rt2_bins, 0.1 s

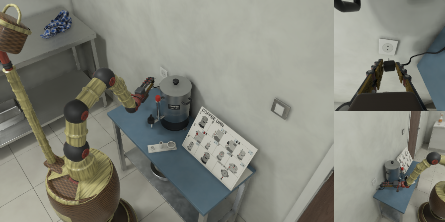R 783 95 182, 98 19 -5, -2 -19 -98, 39. Base. Camera -473 -905 1557, 57 39 -72, 57 -82 0

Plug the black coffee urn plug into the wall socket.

0 138 125 129 134 126 127 196 128 128 128
